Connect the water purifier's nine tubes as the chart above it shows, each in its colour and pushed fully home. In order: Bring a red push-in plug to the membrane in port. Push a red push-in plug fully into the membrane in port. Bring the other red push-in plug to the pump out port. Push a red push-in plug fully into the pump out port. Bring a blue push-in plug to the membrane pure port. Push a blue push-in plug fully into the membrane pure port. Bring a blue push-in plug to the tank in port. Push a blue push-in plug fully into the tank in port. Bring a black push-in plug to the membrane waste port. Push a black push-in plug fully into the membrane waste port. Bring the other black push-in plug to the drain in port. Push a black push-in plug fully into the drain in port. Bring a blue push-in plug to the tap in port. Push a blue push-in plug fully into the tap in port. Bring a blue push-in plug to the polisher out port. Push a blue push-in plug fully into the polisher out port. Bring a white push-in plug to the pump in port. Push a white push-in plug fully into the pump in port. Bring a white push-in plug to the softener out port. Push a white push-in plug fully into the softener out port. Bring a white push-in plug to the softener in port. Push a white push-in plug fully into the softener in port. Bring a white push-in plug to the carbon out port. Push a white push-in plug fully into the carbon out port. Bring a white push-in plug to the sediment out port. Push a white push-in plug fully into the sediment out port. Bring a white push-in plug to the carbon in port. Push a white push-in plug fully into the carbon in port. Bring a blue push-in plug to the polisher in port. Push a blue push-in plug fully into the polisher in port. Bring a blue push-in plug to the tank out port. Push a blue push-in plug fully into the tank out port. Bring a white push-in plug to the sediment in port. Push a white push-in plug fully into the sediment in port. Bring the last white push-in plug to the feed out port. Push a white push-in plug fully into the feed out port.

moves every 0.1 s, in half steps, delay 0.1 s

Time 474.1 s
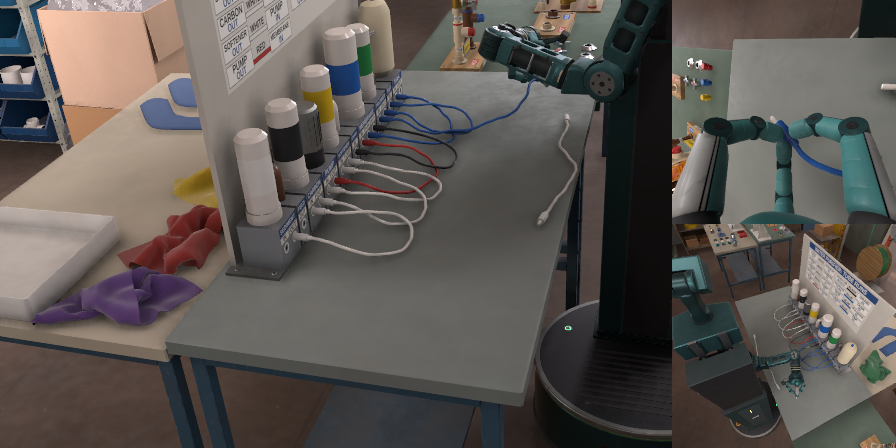C530 R602699737537581545449558437010t500490633i513508636m487508636e625673662

R436496494502450501500t500504499i480491482m520492482
R436496494502450501500t500503499i480492482m519492483
R434496493503450499500t500503500i480492483m519493484
R436496494503450499500i481492483m519493484
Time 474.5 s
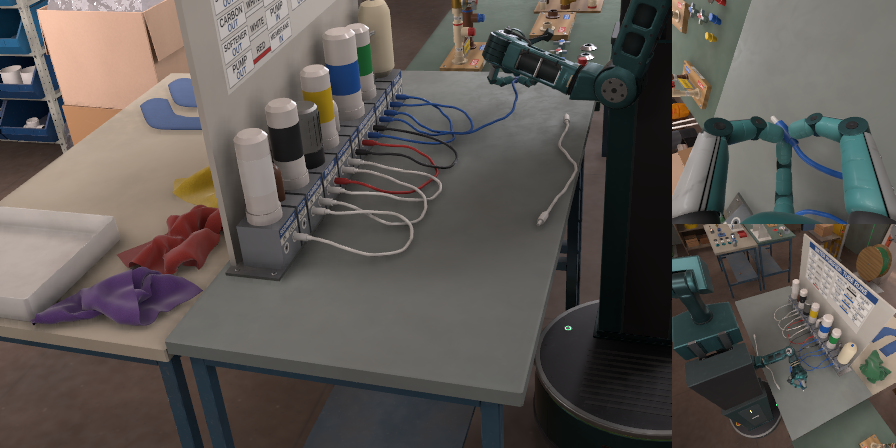C530 R588698737517581556475559423010t500491633i513508636m487508636e629675657

R436494494502450501500t500502500i480492483m520493483
R439496494502452501500i481492483m519493484
R450496494503462502500t500502500i481493483m519493484
R466498494503472502500i481493483m519493484
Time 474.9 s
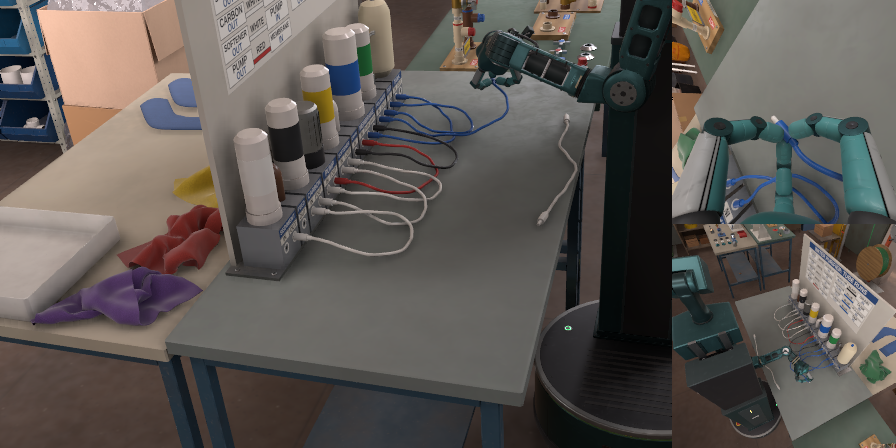C530 R573697736497580560505560420010t500490633i513508636m487508636e632676655

R481498496502484501500t500501501i481493483m519493484
Ri481493483m519493484
Ri481493483m519494484
Ri481493483m519494484
